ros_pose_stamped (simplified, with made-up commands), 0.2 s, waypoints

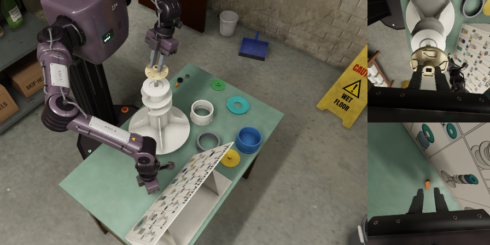R 523 -371 757, 0 0 -100, 78 -62 0, 22. L 395 -86 1129, -7 -33 -94, 98 -20 0, 25. Base. Camera 856 -755 1915, -26 52 -82, 88 48 2
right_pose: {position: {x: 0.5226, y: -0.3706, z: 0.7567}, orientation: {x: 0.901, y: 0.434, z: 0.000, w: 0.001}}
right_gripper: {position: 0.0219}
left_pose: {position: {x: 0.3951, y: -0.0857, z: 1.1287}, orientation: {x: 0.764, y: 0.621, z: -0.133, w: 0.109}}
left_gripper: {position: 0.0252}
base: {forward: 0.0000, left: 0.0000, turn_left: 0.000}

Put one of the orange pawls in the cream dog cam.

right_pose: {position: {x: 0.5228, y: -0.3697, z: 0.7571}, orientation: {x: 0.903, y: 0.429, z: 0.001, w: -0.001}}
left_pose: {position: {x: 0.3916, y: -0.0876, z: 1.1278}, orientation: {x: 0.764, y: 0.621, z: -0.134, w: 0.110}}
left_gripper: {position: 0.0154}
base: {forward: -0.0001, left: -0.0001, turn_left: 0.000}
